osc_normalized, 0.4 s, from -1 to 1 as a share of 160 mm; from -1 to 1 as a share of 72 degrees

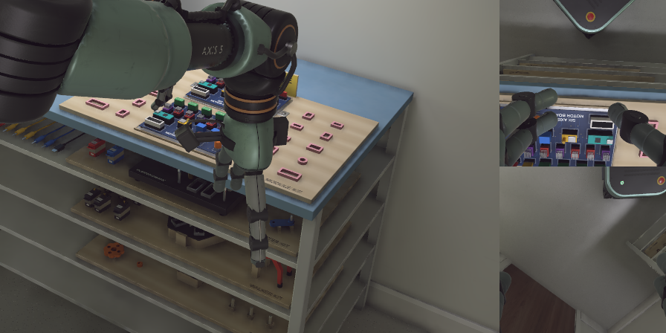R 328 -370 1069, 0 0 -100, 0 100 0, 126, tips 0 -75 146, 12 74 147, -12 74 147. L 290 219 927, 0 0 -100, -71 71 0, 45, tips 0 32 145, 12 -31 147, -12 -30 147. Base. Camera 127 -1007 1584, 26 79 -55, 96 -27 6

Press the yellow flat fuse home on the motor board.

done
